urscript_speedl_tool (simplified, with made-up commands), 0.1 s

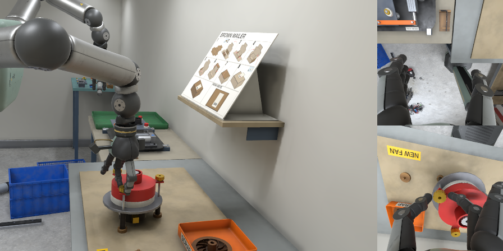R -149 418 964, 1 100 -1, -54 1 84, 32, tips 0 -26 145, 23 101 131, 0 24 147, -23 102 130. L -376 259 1628, 0 100 0, 24 0 -97, 126, tips 0 76 145, 23 -74 147, 0 -74 147, -23 -74 147. Base. Camera 572, 2 23 97, 100 -8 0

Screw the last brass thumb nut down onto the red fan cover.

right: speedl(in_tool([0.008, 0.004, -0.002, -0.09, -0.02, -0.70]), a=5)
right: rq_move(190)
right: set_thumb([0.000, 0.000, 0.000])
right: set_index([0.000, 0.000, 0.000])
right: set_middle([0.000, 0.000, 0.000])
right: set_ring([0.000, 0.000, 0.000])
left: speedl(in_tool([0.000, 0.000, 0.000, 0.00, 0.00, 0.00]), a=5)
left: rq_move(0)
left: set_thumb([0.000, 0.000, 0.000])
left: set_index([0.000, 0.000, 0.000])
left: set_middle([0.000, 0.000, 0.000])
left: set_ring([0.000, 0.000, 0.000])
set_base([0.000, 0.000, 0.00])
